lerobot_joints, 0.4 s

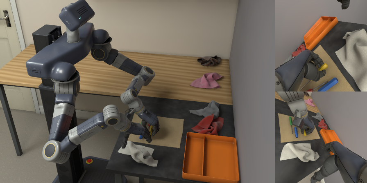R joints 75 53 -65 113 74 -88 -21, 422 -251 152, 0 0 -100, 71 71 0, 96, tips 15 -12 123, 21 106 124, 4 106 125, -13 107 122, -28 104 102. L joints 8 57 -88 97 20 -94 80, 440 -44 44, 1 6 -100, -100 5 -1, 12, tips 15 -34 124, 21 -62 125, 5 -60 126, -12 -57 121, -28 -58 109. Torso joints 535. Base. Camera 761 -1295 1129, -25 81 -54, 96 29 -1
{"right_j1.pos": 74.9, "right_j2.pos": 53.4, "right_j3.pos": -65.1, "right_j4.pos": 112.7, "right_j5.pos": 74.4, "right_j6.pos": -88.2, "right_j7.pos": -20.6, "right_grip.pos": 100, "right_thumb_x.pos": 15.0, "right_thumb_y.pos": -12.1, "right_thumb_z.pos": 123.1, "right_index_x.pos": 21.1, "right_index_y.pos": 105.7, "right_index_z.pos": 124.2, "right_middle_x.pos": 4.0, "right_middle_y.pos": 106.3, "right_middle_z.pos": 125.3, "right_ring_x.pos": -12.5, "right_ring_y.pos": 106.7, "right_ring_z.pos": 121.6, "right_little_x.pos": -28.1, "right_little_y.pos": 104.4, "right_little_z.pos": 102.2, "left_j1.pos": 7.8, "left_j2.pos": 57.0, "left_j3.pos": -88.1, "left_j4.pos": 97.4, "left_j5.pos": 19.7, "left_j6.pos": -93.8, "left_j7.pos": 80.1, "left_grip.pos": 13, "left_thumb_x.pos": 15.5, "left_thumb_y.pos": -33.6, "left_thumb_z.pos": 124.4, "left_index_x.pos": 21.0, "left_index_y.pos": -61.9, "left_index_z.pos": 125.1, "left_middle_x.pos": 4.7, "left_middle_y.pos": -59.9, "left_middle_z.pos": 125.6, "left_ring_x.pos": -12.2, "left_ring_y.pos": -57.2, "left_ring_z.pos": 121.1, "left_little_x.pos": -27.7, "left_little_y.pos": -57.9, "left_little_z.pos": 108.9, "t1.pos": 535.0, "forward.pos": 0.0, "left.pos": 0.0, "turn_left.pos": 0.0}

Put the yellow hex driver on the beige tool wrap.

{"right_j1.pos": 74.9, "right_j2.pos": 53.3, "right_j3.pos": -65.1, "right_j4.pos": 112.7, "right_j5.pos": 74.4, "right_j6.pos": -88.2, "right_j7.pos": -20.6, "right_grip.pos": 100, "right_thumb_x.pos": 14.9, "right_thumb_y.pos": -12.0, "right_thumb_z.pos": 123.1, "right_index_x.pos": 21.1, "right_index_y.pos": 105.6, "right_index_z.pos": 124.3, "right_middle_x.pos": 3.9, "right_middle_y.pos": 106.3, "right_middle_z.pos": 125.3, "right_ring_x.pos": -12.6, "right_ring_y.pos": 106.7, "right_ring_z.pos": 121.6, "right_little_x.pos": -28.2, "right_little_y.pos": 104.3, "right_little_z.pos": 102.2, "left_j1.pos": 8.4, "left_j2.pos": 56.6, "left_j3.pos": -88.8, "left_j4.pos": 97.4, "left_j5.pos": 19.3, "left_j6.pos": -92.9, "left_j7.pos": 79.8, "left_grip.pos": 1, "left_thumb_x.pos": 15.2, "left_thumb_y.pos": -53.8, "left_thumb_z.pos": 117.3, "left_index_x.pos": 20.9, "left_index_y.pos": -51.0, "left_index_z.pos": 121.3, "left_middle_x.pos": 4.9, "left_middle_y.pos": -51.0, "left_middle_z.pos": 121.7, "left_ring_x.pos": -11.9, "left_ring_y.pos": -55.8, "left_ring_z.pos": 120.8, "left_little_x.pos": -27.7, "left_little_y.pos": -57.9, "left_little_z.pos": 108.9, "t1.pos": 535.0, "forward.pos": 0.0, "left.pos": 0.0, "turn_left.pos": 0.0}
